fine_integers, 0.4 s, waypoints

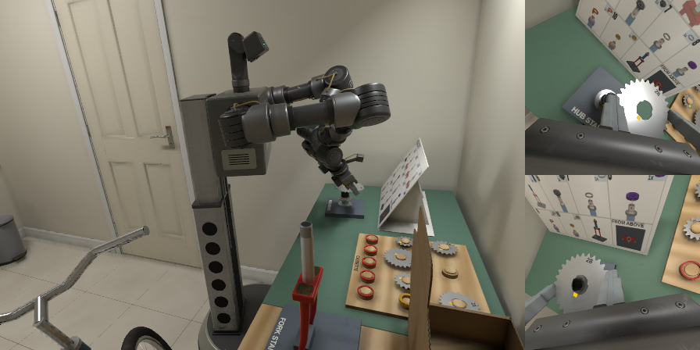R 463 -29 898, 51 25 -82, 23 -96 -15, 0. L 432 96 900, 57 1 -82, 25 -96 16, 0. Base. Camera 232 -1163 1390, -11 94 -33, 99 8 -8
46279,-2904,89824,-27977,-2651,-8174,0,43190,9636,89975,28918,4391,9148,0,0,0,0

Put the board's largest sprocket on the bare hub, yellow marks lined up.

46090,-2450,89922,-27777,-2606,-8143,38,43174,8984,90059,28721,4301,9081,0,-3,0,1242
